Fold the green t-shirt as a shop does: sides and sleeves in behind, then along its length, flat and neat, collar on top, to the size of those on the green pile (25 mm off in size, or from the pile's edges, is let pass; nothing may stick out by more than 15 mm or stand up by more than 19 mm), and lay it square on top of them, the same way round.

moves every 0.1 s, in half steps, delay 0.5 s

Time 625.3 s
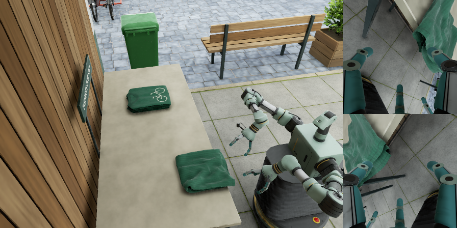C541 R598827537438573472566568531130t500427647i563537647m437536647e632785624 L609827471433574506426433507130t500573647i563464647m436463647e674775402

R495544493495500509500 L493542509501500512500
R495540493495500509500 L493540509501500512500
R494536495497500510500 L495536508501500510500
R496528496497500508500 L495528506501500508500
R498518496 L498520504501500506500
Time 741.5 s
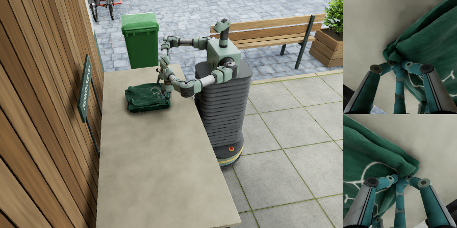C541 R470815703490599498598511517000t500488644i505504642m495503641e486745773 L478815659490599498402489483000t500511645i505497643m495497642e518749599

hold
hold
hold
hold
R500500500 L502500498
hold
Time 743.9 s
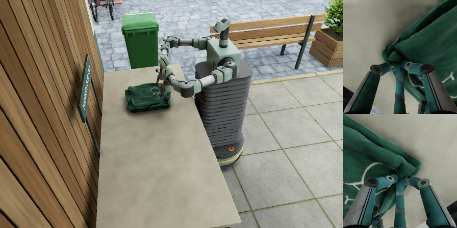C541 R469815703490599498598511517000t500488644i505503642m495503642e486745772 L478815659490599498402489483000t500511645i505496643m495497642e518750599

R502502502 L502502500
L502504500
R502504500 L502504500
R500504500 L502504500
R500504500 L502504500
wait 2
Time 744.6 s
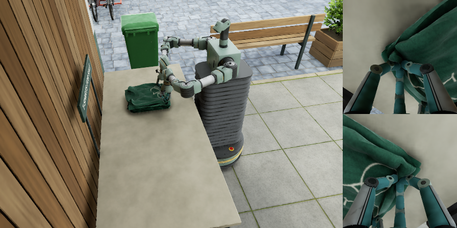C541 R469816703490599498598511517000t500488644i505503642m495503642e486746772 L478816659489599498402489483000t500511645i505496643m495497642e518750599

hold
hold
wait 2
R502498500 L502498498
R502496500 L502496498
R502494500 L502492500
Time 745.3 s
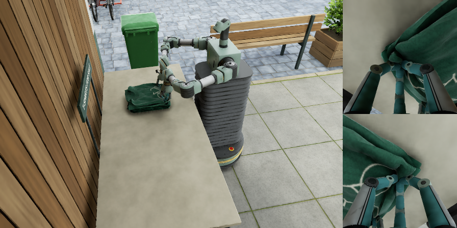C541 R469817703489599498598511517000t500488644i505503642m495503642e486747772 L478817659489599498402489483000t500511645i505496643m495497642e518751599

R504490500 L502490500
R504490500 L504490500
R506490501 L504490500
R506492501 L506492501
R506494501 L506494501
R508494503 L508496501
R508496503 L508496501
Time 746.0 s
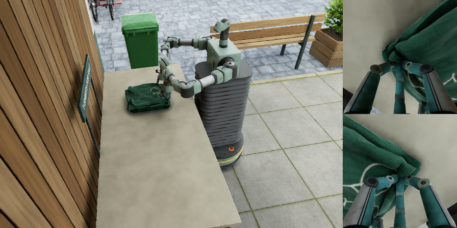C541 R469816703490599498598511517000t500488644i505503642m495503642e486746772 L478816659490599498402489483000t500511645i505496643m495497642e518750599

R510496503 L510496501
R512496501 L512496501
R512496501 L512496501
R514496502 L514496502
R516498502 L516498502
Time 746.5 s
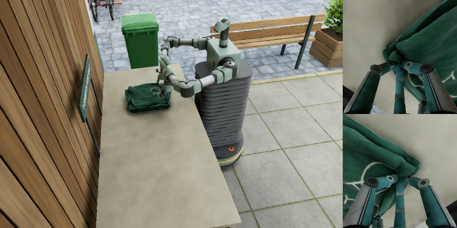C541 R470815703490599498598511517000t500488644i505503642m495503642e486745773 L478815659490599498402489483000t500511645i505497643m495497642e518750599

R516498504 L516498502
R516498504 L516498504t500476484
R516498504 L516496504
R518498502 L518496504
R518498502 L518498502
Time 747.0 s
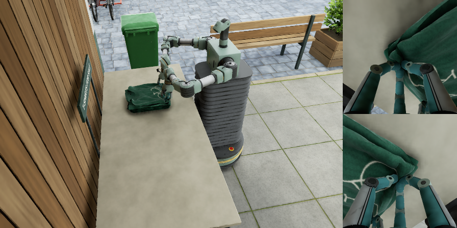C541 R471815703489599498598511517000t500488644i505503642m495503642e486745773 L480815659489599498402489483000t500511645i505497643m495497642e518749598

R518496502 L518498502
R516496502 L516498502
R514496502 L514498504
R512498501 L512498503
R510498501
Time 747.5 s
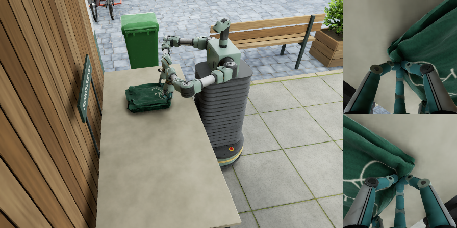C541 R474815704489599498598511517000t500487644i505503642m495503642e486744774 L483815659489599498402489483000t500511645i505497643m495497642e519749597

hold
hold
L504496500
hold
hold
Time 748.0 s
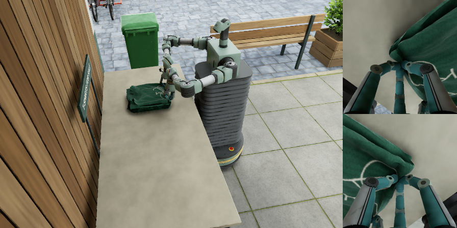C541 R477815704489599498598511517000t500488644i505503642m495503642e486744774 L485815660489599498402489483000t500511645i505497643m495497642e519748597

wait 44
R504498500 L506498501t500477486i476514480m523514481
R508496503t500521487i479487482m521488483 L508498501t500479486i478514481m522513482
R510496503t500518490i482489486m518489487 L510498501t500484491i484510488m516510489
R510496503t500517490i483490487m516490488 L510496501t500496497i498502498m502501498
R510496501t500512494i489493492m511493493 L510496501t500504501i508496504m492495504
R510496501t500501499i502501500m498501501 L510496501t500506501i511494504m489494504
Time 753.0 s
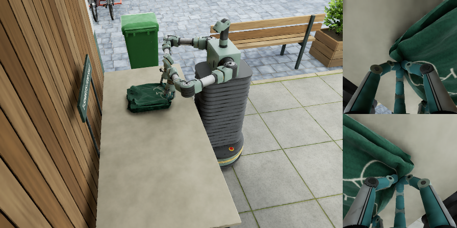C541 R477815704490599498598511517000t500488644i505503642m495503642e486744774 L486815660489599498402489483000t500511645i505497643m495497642e519748597

R512496501t500494501i511506504m489506504 L512496501t500509501i514492504m487492504
R512498501t500493501i512507504m488507504 L512496501t500506501i507496502m493496502
R512498501t500490502i515508504m485508504 L510496501t500506500i506497500m495497500
R510498501t500494501i508504502m492504502 L510498501m497499500
R510496501t500494500i506503500m494503500 L510498503t500505500i504498500m496498500
